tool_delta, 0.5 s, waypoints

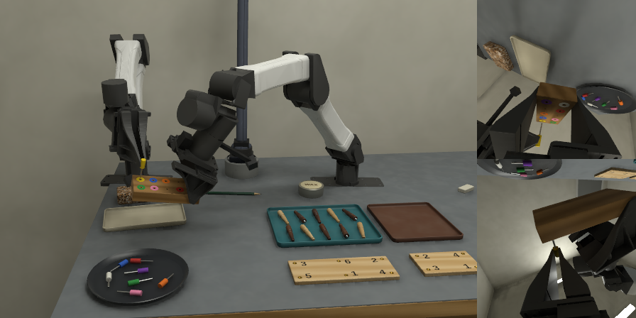R -204 338 964, 50 4 -87, 86 12 50, 9. L -103 410 982, -58 81 8, 22 26 -94, 60. Camera 517, 0 33 95, 100 1 0

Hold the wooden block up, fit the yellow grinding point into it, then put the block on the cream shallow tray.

R506500499500500500491 L500500500500500500490
